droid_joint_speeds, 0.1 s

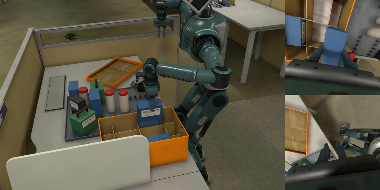R joints 127 76 -103 140 -67 98 -26, 274 -267 319, 1 0 -100, -100 0 -1, 26. L joints 108 97 -103 110 -86 92 30, 341 470 237, 5 -8 -100, 27 -96 9, 60. Torso joints 399. Base. Camera 294 1526 949, 6 -84 -53, -100 -5 -4

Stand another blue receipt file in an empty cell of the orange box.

[0.00, 0.00, 0.00, 0.00, 0.00, 0.00, 0.00, 0.77, -0.23, -0.01, -0.17, -0.02, -0.11, -0.38, -0.04, 0.50, 0.000, 0.000, 0.000, 0.00]
